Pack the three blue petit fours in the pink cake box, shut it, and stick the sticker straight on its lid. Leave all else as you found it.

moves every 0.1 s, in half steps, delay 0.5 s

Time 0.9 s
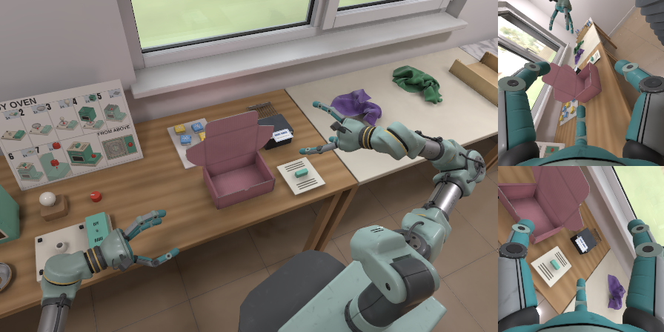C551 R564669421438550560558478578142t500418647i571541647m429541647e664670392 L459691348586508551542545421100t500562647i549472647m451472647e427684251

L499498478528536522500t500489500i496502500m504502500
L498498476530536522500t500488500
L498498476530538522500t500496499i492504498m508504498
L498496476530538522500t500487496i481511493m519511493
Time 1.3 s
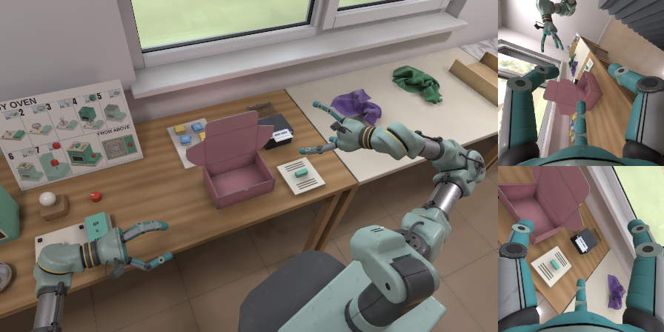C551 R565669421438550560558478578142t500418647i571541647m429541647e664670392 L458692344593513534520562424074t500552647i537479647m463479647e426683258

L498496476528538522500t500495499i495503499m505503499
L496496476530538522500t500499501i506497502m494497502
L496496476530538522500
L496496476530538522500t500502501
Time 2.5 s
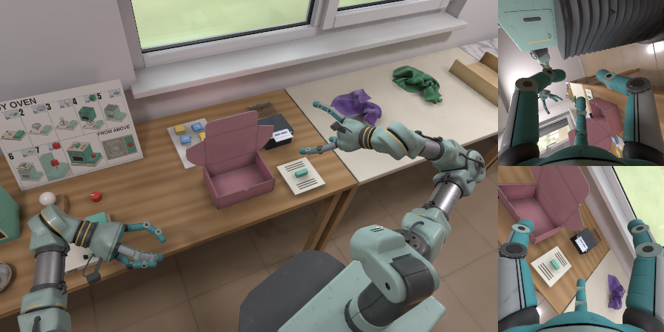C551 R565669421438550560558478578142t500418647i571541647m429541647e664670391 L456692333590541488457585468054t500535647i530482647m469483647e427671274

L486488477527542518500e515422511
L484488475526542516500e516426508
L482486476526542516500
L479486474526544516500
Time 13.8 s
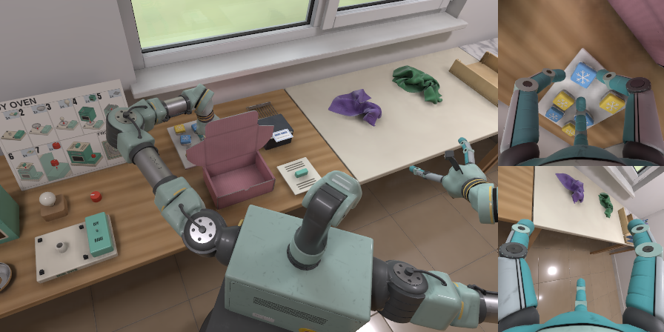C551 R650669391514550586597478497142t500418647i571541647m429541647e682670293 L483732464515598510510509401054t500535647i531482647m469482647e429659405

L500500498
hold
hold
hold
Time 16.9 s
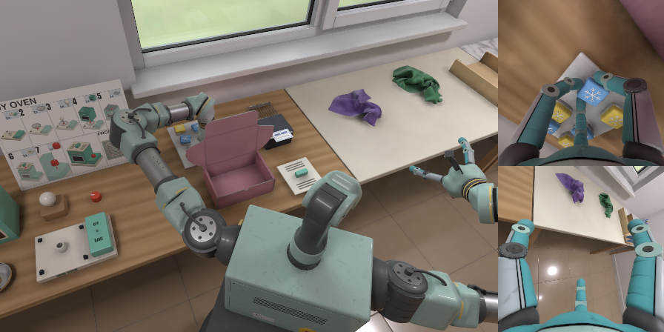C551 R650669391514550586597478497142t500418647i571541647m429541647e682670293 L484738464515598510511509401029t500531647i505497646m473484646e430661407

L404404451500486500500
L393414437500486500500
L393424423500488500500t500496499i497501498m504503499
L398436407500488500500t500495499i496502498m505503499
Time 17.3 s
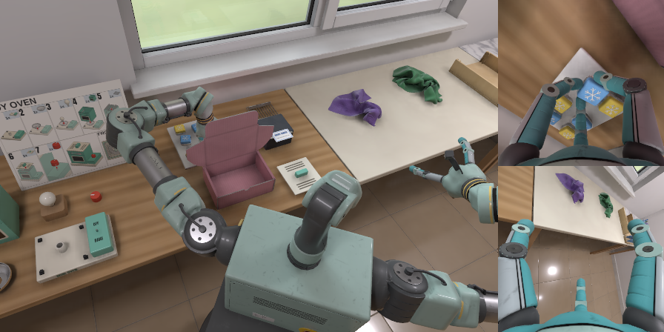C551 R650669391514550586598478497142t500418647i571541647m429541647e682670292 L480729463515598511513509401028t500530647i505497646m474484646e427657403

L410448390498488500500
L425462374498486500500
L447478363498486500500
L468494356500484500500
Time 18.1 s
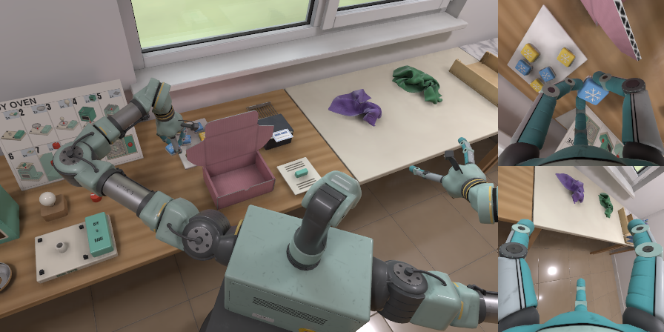C551 R650669391514550586597478497142t500418647i571541647m429541647e682670293 L452708436513598513527509404026t500529646i504498645m474485646e404666373

L625524474500484500500
L639516506500484498500e546386608
L644510527500486498500e573376633
L648510543497488497500e596386646
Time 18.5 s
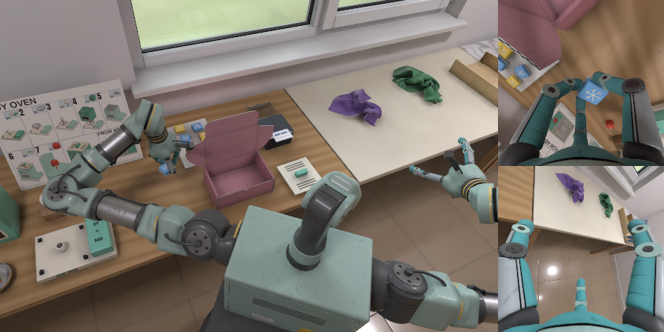C551 R650669391514550586597478497142t500418647i571541647m429541647e682670293 L454711416511598515535510407026t500529646i504498645m475485646e400678362

L648514553497490497500
L646522560499490496500
L642532563500488498500
L639544566501488498500
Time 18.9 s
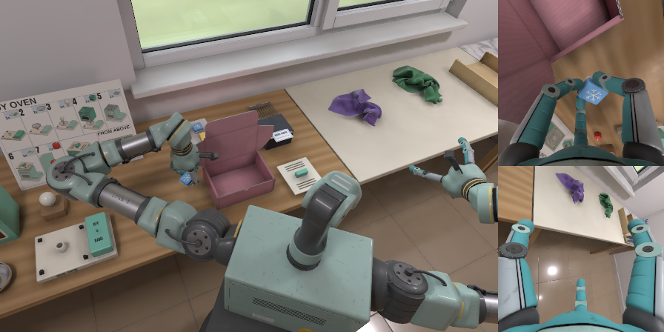C551 R650669391514550586597478497142t500418647i571541647m429541647e682670293 L474714415509598516544511411025t500529646i504498645m475485646e406663376

L628558562501488498500
L612574558501488498500
L587584545501490498500
L556588530
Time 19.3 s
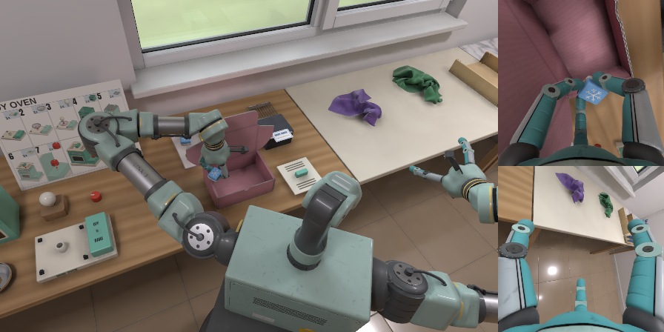C551 R650669391514550586597478497142t500418647i571541647m429541647e682670293 L496718424508599515549509413025t500529646i503498645m475485646e424650398

L530576515501496498500
L512556505
L504534501
hold
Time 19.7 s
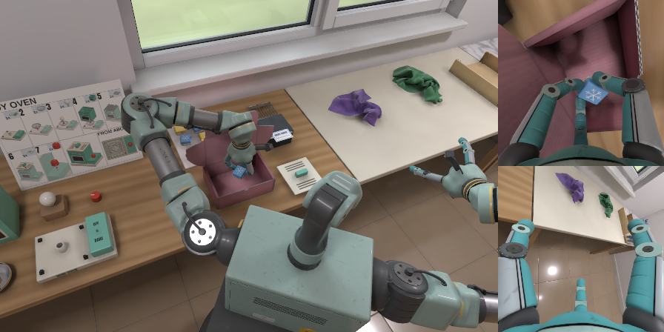C551 R650669391514550586598478497142t500418647i571541647m429541647e682670293 L514728433507598516555509417025t500529646i503498645m475485646e443651413

L500506498
hold
hold
hold
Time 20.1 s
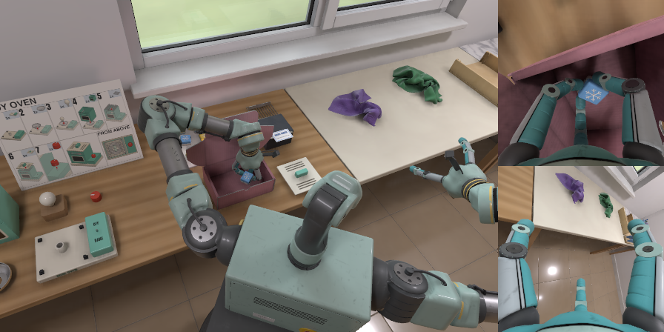C551 R650669391514550586598478497142t500418647i571541647m429541647e682670293 L518738435507598516556509418025t500529646i503498645m475485646e448658417

hold
L498500499
L498502499
L498504499
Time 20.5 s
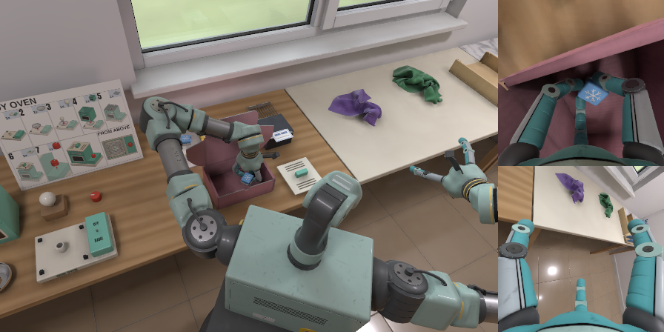C551 R650669391514550586598478497142t500418647i571541647m429541647e682670293 L518739435508598516556509418025t500528646i504498645m475485646e448658418

L498504499
L498504499
L498504499
hold
hold
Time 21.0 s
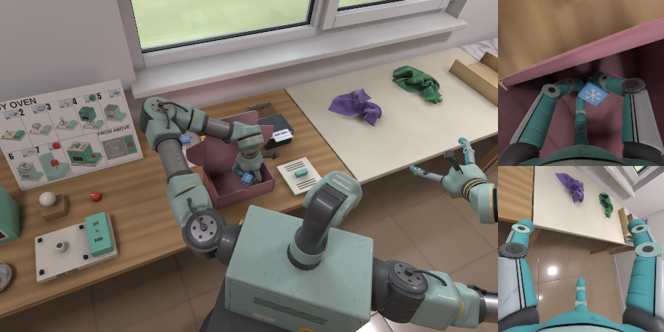C551 R650669391514550586598478497142t500418647i571541647m429541647e682670293 L518740435508598516556509418025t500528646i504498645m475485646e448658418

hold
hold
Lt500499499i499500499m502502499
Lt500501500i500500501m500500501
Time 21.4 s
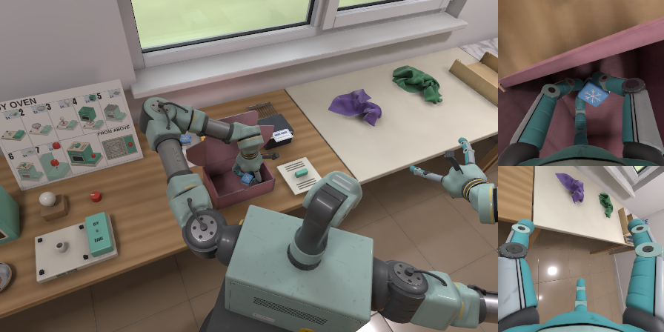C551 R650669391514550586598478497142t500418647i571541647m429541647e682670293 L518740435508598517556509418025t500528646i503498645m476485646e448659418

Lt500502500i501499500m499499500
Lt500503500i503499500m497499500
Lt500504501i504498500m496498500
Lt500509500i511494500m492496500
Lt500515501i521488501m487494500
Lt500516501i523487501m486494500
Lt500513501m487495500
Lt500510500m491497500
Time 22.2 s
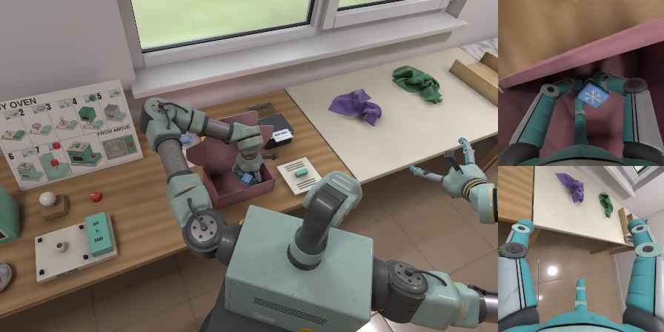C551 R650669391514550586598478497142t500418647i571541647m429541647e682670293 L518741435508598516556509418029t500530646i506497645m474483646e448659418

Lt500498501i505497500m501502501
L499502496t500496501
L497502495m504502501
L496502493t500495500m504502500
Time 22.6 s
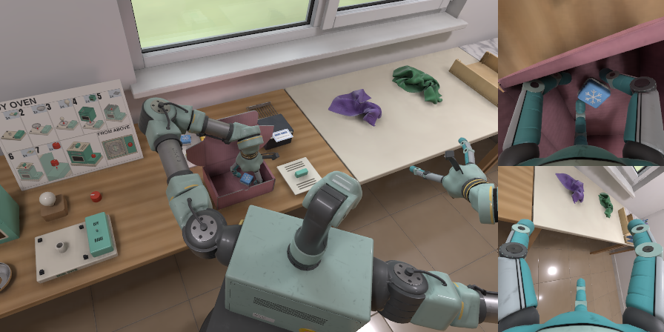C551 R650669391514550586598478497142t500418647i571541647m429541647e682670293 L518740435508598516556509418061t500542646i526485646m462478646e448659418

L494502493t500494500m504503500
L494502493m504503500
L494496493m504503500
L495488495t500497499i497502499
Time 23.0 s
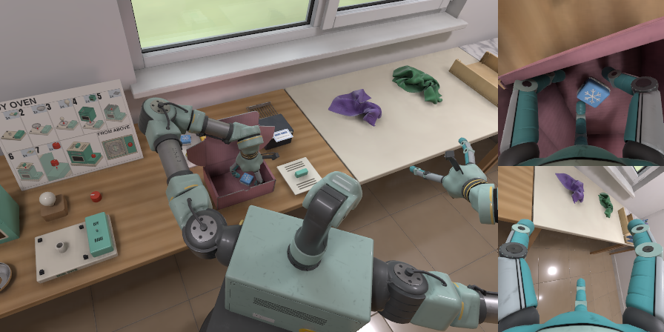C551 R650669391514550586598478497142t500418647i571541647m429541647e682670293 L518740435508598516556509418065t500543647i531482646m462478647e448659418

L497472497t500495499i494504499m505504499
L498454499t500499500i501500500m501501500
L497442495500496498500t500501500
L491436490500486498500
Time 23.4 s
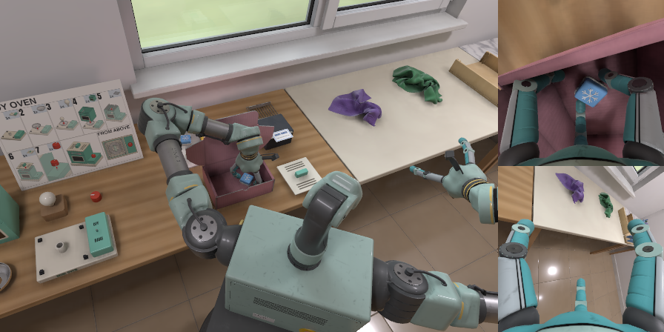C551 R650669391514550586598478497142t500418647i571541647m429541647e682670293 L518740434508598516556509418059t500537647i531482646m466480646e447659417

L481438480499476496500
L469442472501464496500e467468475
L457446465501454494500
L447448459499450494500
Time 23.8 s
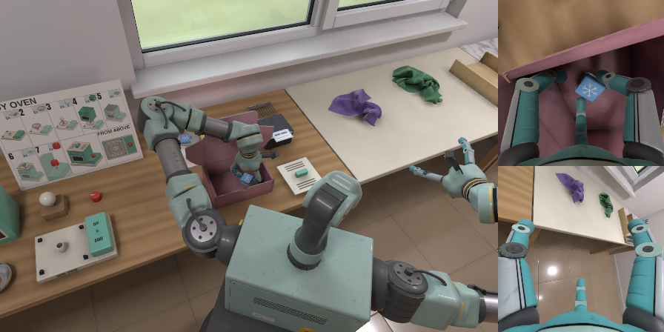C551 R650669391514550586598478497142t500418647i571541647m429541647e682670293 L517735434508598516557509418054t500535646i530483646m469482646e446656416

L440448455498448492500
L434450454498448492500
L427452454499446494500
L423456453499446494500
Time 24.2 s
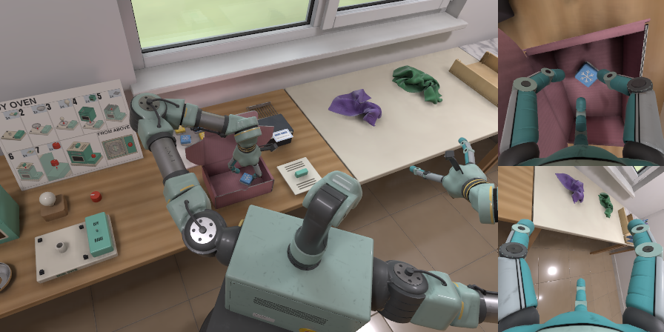C551 R650669391514550586598478497142t500418647i571541647m429541647e682670293 L514726430507598518570508429056t500536646i531482646m469482646e441651412

L419456453497446495500
L415458454498448492500
L412462457498448492500
L406466461498448490500
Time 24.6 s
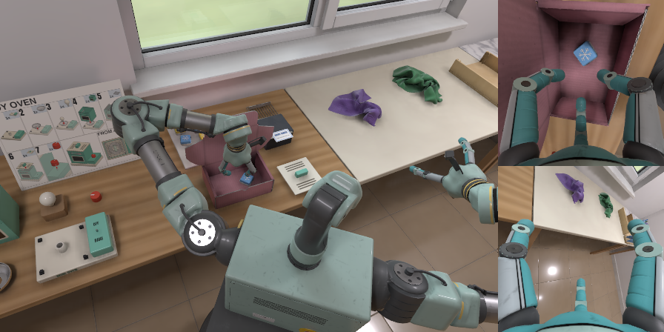C551 R650669391514550586598478497142t500418647i571541647m429541647e682670293 L504718423506598519587504451056t500536646i531482646m469482646e431650405

L401472466498448490500
L398478469498448490500
L395486474500448490500
L393494480500448490500
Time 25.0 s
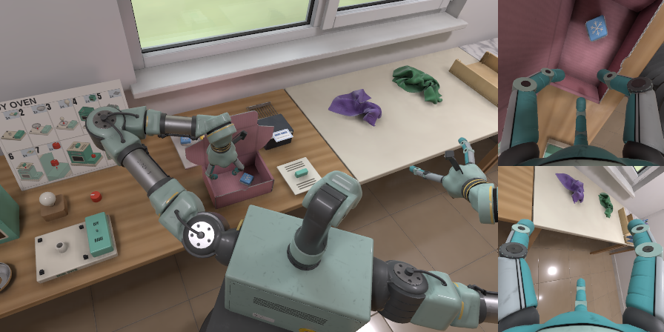C551 R650669391514550586598478497142t500418647i571541647m429541647e682670293 L491712417505598520598500478056t500536646i531482646m469482646e419652393

L390502487500448490500
L392508497500448490500
L397512508499448488500
L406514520499448488500e485560438
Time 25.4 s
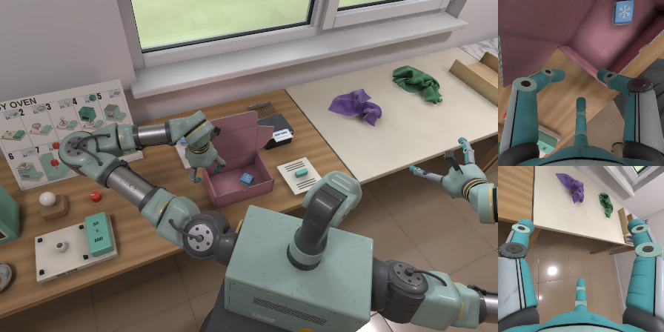C551 R650669391514550586598478497142t500418647i571541647m429541647e682670293 L475708412505598520600494506056t500536646i531482646m469482646e407661378

L418518536498448490500e494540465
L432518553498448490500e500524490
L449522570496448493500e503498514
L464522583496446493500
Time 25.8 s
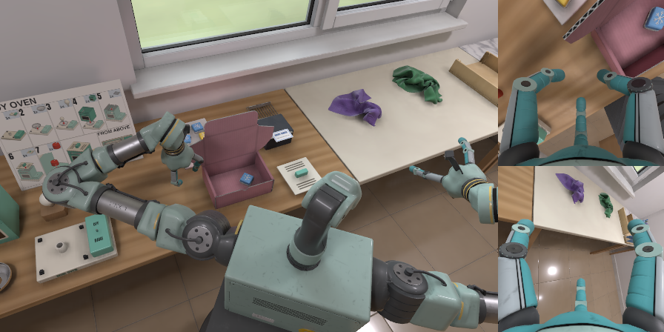C551 R650669391514550586597478497142t500418647i571541647m429541647e682670293 L458709411505598521593488534056t500536646i531482646m469482646e400675363

L477524594496446493500
L489524601496446493500
L499526607496448493500
L506526610499448494500
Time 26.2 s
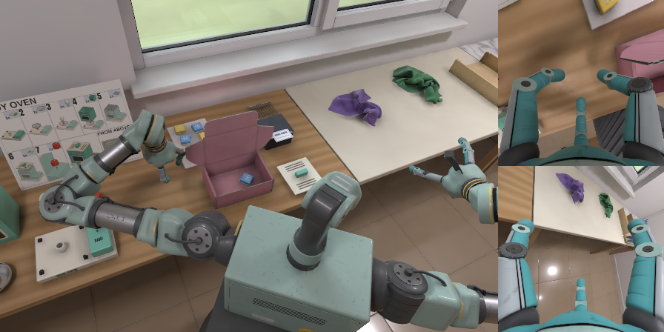C551 R650669391514550586597478497142t500418647i571541647m429541647e682670293 L447712419505598521579483559056t500536646i531482646m469482646e399680358

L512526612499448494500
L519528613499446494500
L523528612499446494500
L526532611501446494500
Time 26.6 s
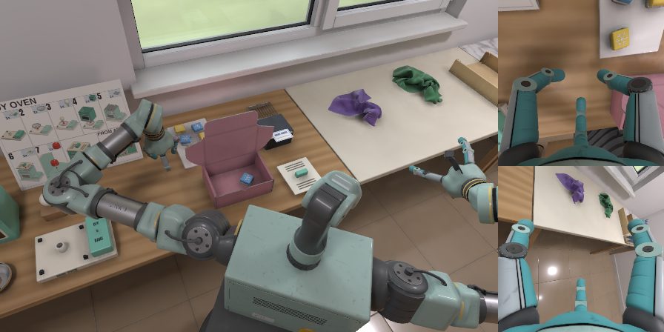C551 R650669391514550586597478497142t500418647i571541647m429541647e682670293 L444716434503598519558482579056t500536646i531482646m469482646e402672367

L530532610501448494500
L532532608503448493500
L529528594503454493500
L524522574503464495500
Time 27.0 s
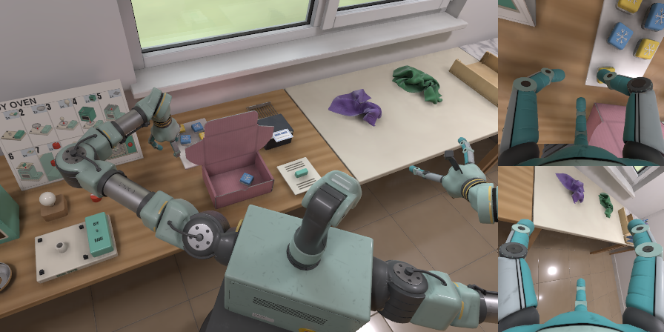C551 R650669391514550586597478497142t500418647i571541647m429541647e682670293 L446721452501598518533483593056t500536646i531482646m469482646e409662382

L516514550501476496500
L509506529501486498500
hold
L501500504
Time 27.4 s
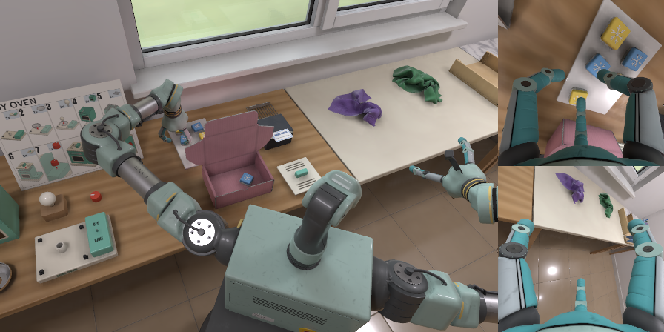C551 R650669391514550586597478497142t500418647i571541647m429541647e682670292 L451726469499598518505482598056t500536646i531482646m469482646e420659396

L500498500
hold
hold
L503508497500498500500
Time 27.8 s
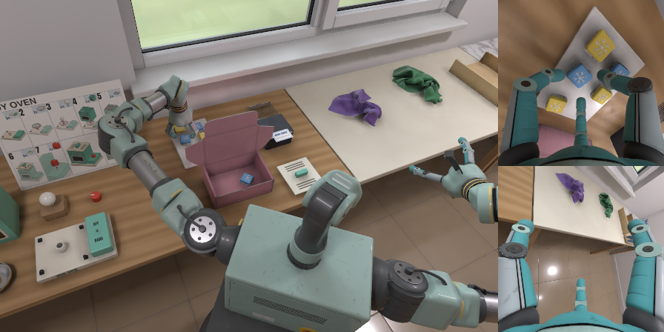C551 R650669391514550586597478497142t500418647i571541647m429541647e682670292 L453729476499598518494482598056t500536646i531482646m469482646e425660402

L507520496500496500500
L509540496
L509552496500496500500
L507552496
L503544497
L501526498
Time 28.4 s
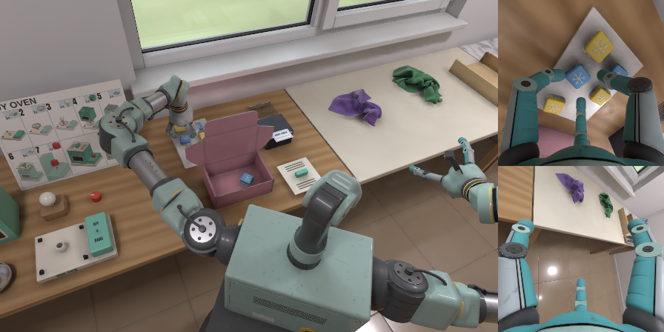C551 R650669391514550586597478497142t500418647i571541647m429541647e682670292 L453729476499598518493482598056t500536646i531482646m469482646e425660402

hold
hold
L500504498
hold
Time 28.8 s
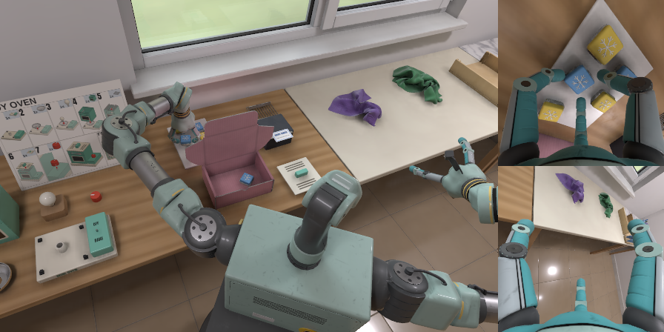C551 R650669391514550586597478497142t500418647i571541647m429541647e682670292 L454737476498598518491482598056t500536646i531482646m469482646e426664403

Li500499501
Lt500497501i497501501m503502501
Lt500496501
Lt500495500i496502500m504502500
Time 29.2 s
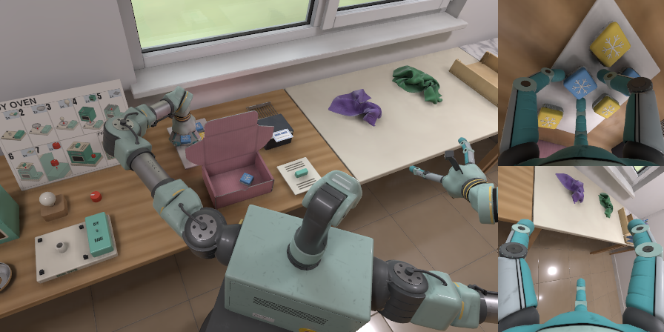C551 R650669391514550586598478497142t500418647i571541647m429541647e682670292 L455739476499598518491482598056t500536646i532482646m469482646e426664403

Lt500494500i495502500m505502500
Lt500494500m505502500
Lt500494500i499500500m504502500
Lt500498499i497501499m503502499
Lt500497498i494503498m505503498
L497500497
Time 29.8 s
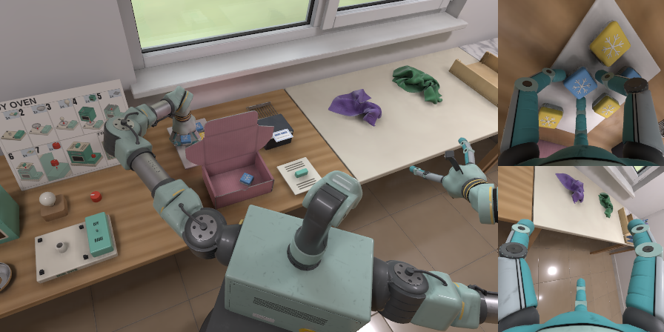C551 R650669391514550586598478497142t500418647i571541647m429541647e682670292 L455739476499598518491482598049t500532647i530483646m472484647e426664404

L497488497t500495499i493503499m506502499
L496470493500498500500
L491442480500492500500i493504499
L482418461500484500500m506502498
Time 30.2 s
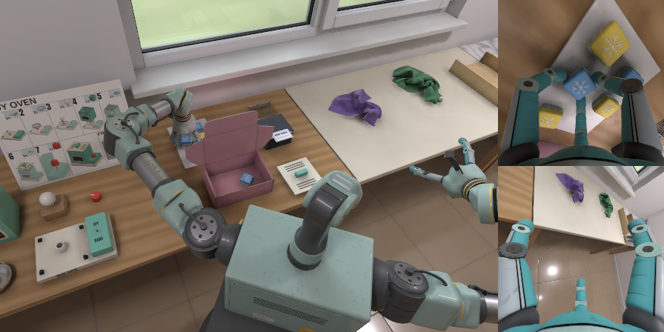C551 R650669391514550586598478497142t500418647i571541647m429541647e682670292 L455739476499598518491482598045t500528647i529484646m474485646e426664404

L468406434500476500500
L458406411500470500500
L450414393500468500500
L449422383500466500500
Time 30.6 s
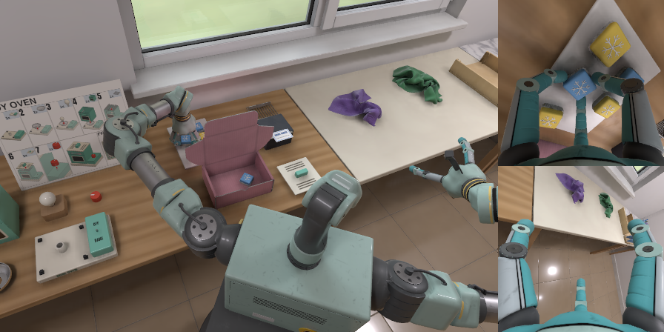C551 R650669392514550586597478497142t500418647i571541647m429541647e682670292 L454737476498598518491482598042t500527647i528484646m475486647e425663402

L450430374500466500500
L454436369500468500500
L463440363498468500500
L477444361498466500500
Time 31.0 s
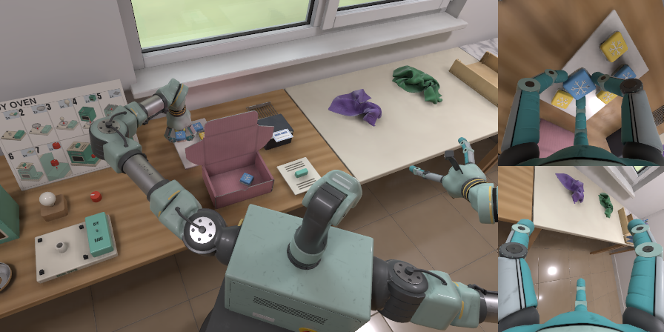C551 R650669391514550586597478497142t500418647i571541647m429541647e682670292 L450724466496598518478482596041t500527647i528485646m476486646e416659392

L503448364498464500500
L531454369498464500500
L567462385498464500500
L597470407498464500500
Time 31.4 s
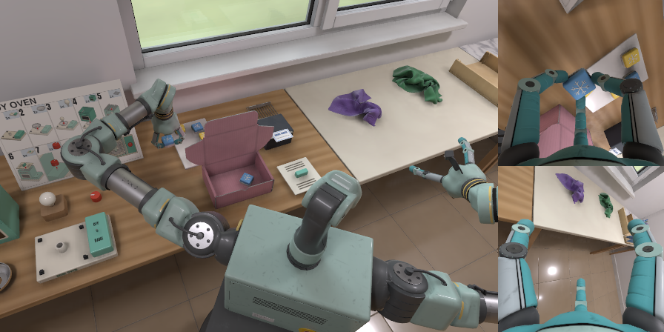C551 R650669391514550586597478497142t500418647i571541647m429541647e682670292 L442713446493598518462481590041t500527647i527485646m476486646e406664376

L622480432498466500500
L635492455498470500500e551412586
L644508476498474500500
L645524494498476500500
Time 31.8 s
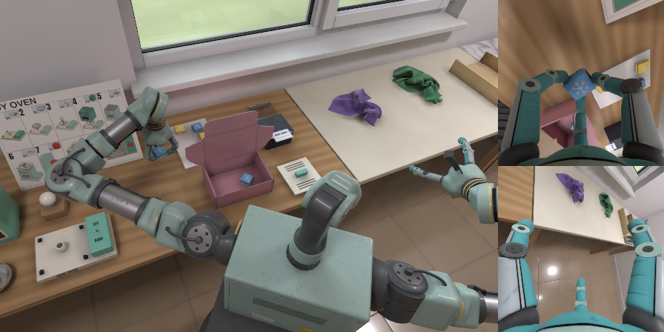C551 R650669391514550586597478497142t500418647i571541647m429541647e682670293 L442705426490598516446481582041t500526647i527485646m476486646e402669368

L642544507498480499500
L632566518497484497500
L613588526499488496500
L592608532499492496500
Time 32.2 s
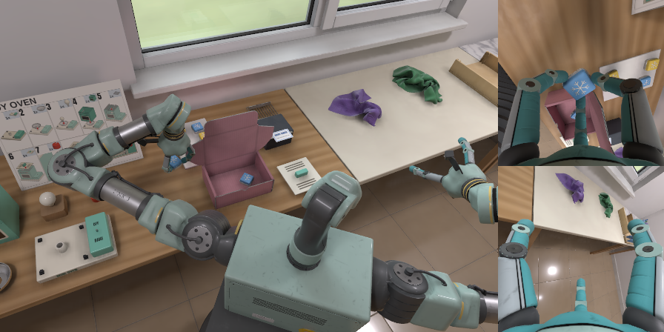C551 R650669391514550586597478497142t500418647i571541647m429541647e682670293 L460702416487598514432481571040t500526647i527485646m476486646e408658380

L565622532499494496500i493503498m504502499
L543628527e548558554
L523620517500498498500
L510602508
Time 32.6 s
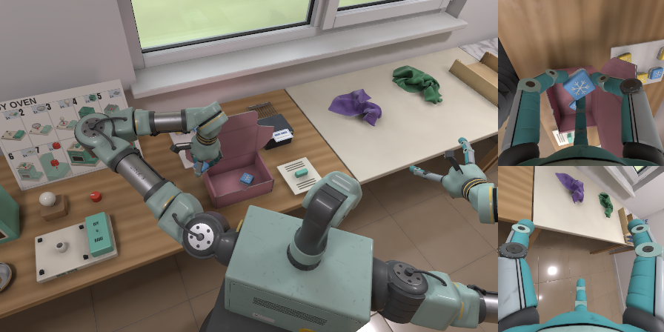C551 R650669391514550586598478497142t500418647i571541647m429541647e682670293 L481709417485598512425480563040t500526647i527485646m476486646e423651398

L502574501
L502548500
hold
L500512498
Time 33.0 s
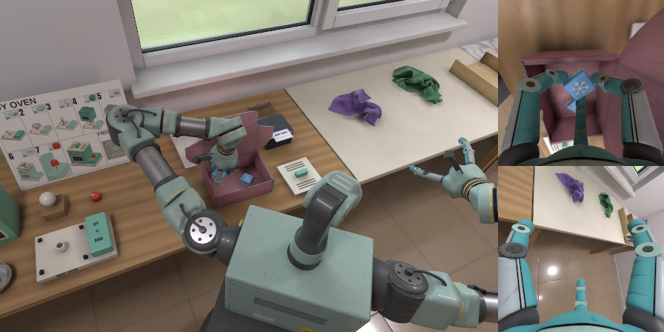C551 R650669391514550586598478497142t500418647i571541647m429541647e682670293 L492728422485598511422482560040t500526647i526485646m476486646e432659408

hold
hold
hold
L498498499
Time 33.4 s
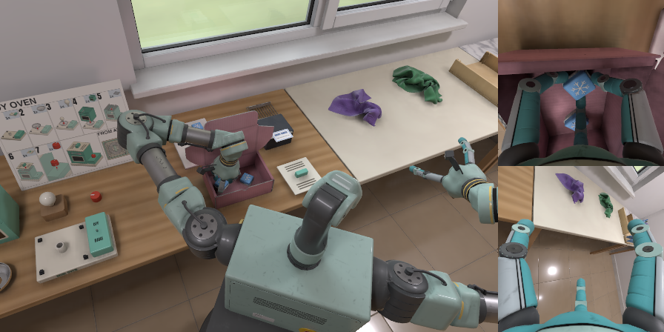C551 R650669391514550586598478497142t500418647i571541647m429541647e682670292 L493740423485598511422482560040t500526647i526485646m476486646e434665410

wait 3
L500498498t500498499i496502499m504501499
Lt500499500i498501500m502500500
Lt500501500i501500500m499500500
Lt500502500i502499500m498499500
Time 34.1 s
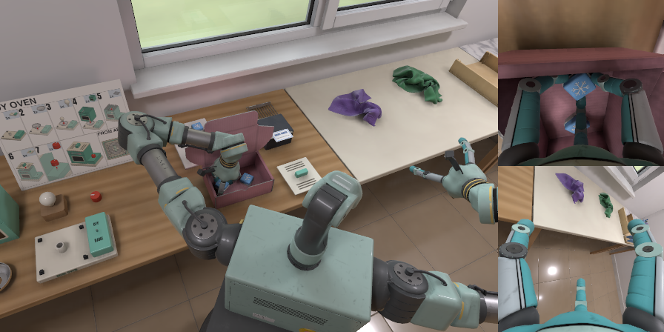C551 R650669391514550586598478497142t500418647i571541647m429541647e682670293 L493740423486598511422482560040t500527647i526485646m476486646e433665410

Lt500503500i503498500m497498500
Lt500504500i503498500m496498500
Lt500508500i506496500m493496500
Li507496500m493496500
Li507495501m493496501
Li506496501m495496501
Li505497501m496497501
L498494499
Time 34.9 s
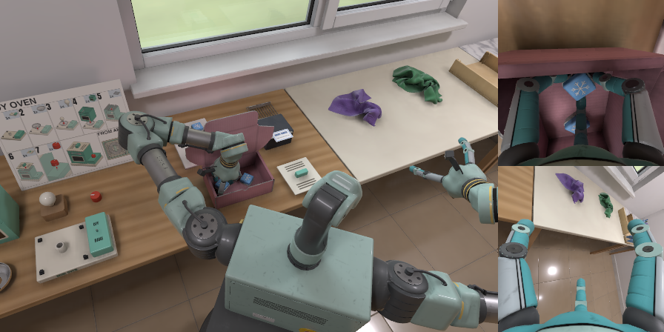C551 R650669391514550586598478497142t500418647i571541647m429541647e682670293 L493740423486598511422482560047t500531647i529484646m473485646e434665410

L498488499
L498470499
L498452499i497502500m502501500
L499428496i495503500m503502500
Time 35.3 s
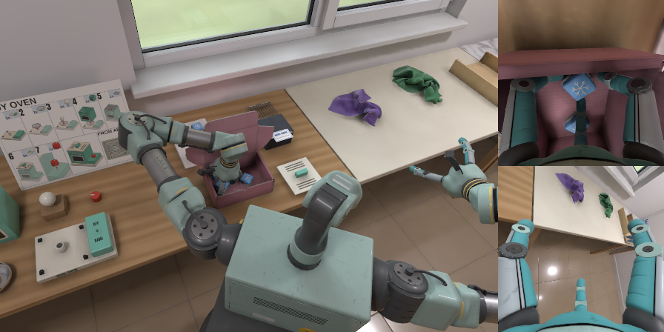C551 R650669391514550586598478497142t500418647i571541647m429541647e682670293 L493740423486598511422482560060t500537647i534480646m467481646e434665410

L498410490500500498500i495503500m503502500
L487392480
L472382470497500497500i498501500
L447386459497502495500
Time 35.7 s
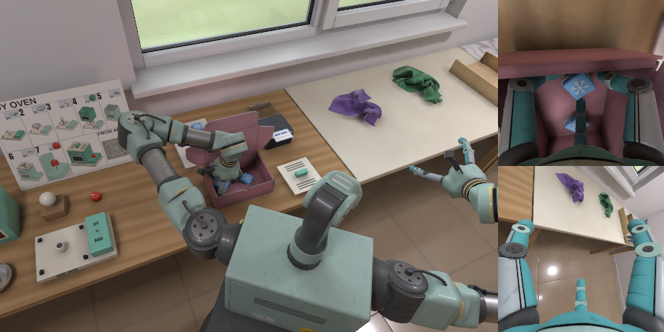C551 R650669391514550586598478497142t500418647i571541647m429541647e682670293 L493738423485598511422482560064t500537647i537478647m465479647e433663409

L421398453497504495500
L393422458497506495500
L373448467499508494500
L359474478499508494500
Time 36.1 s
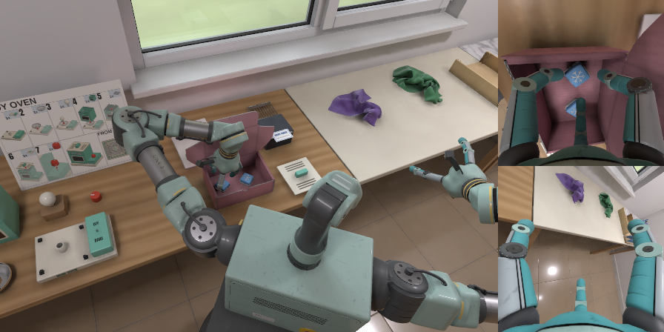C551 R650669391514550586598478497142t500418647i571541647m429541647e682670293 L492724422486598511422483560058t500537647i533481647m468481647e430656406

L354494490501510494500
L353510506501512496500
L357522522501512496500
L373530547500514498500
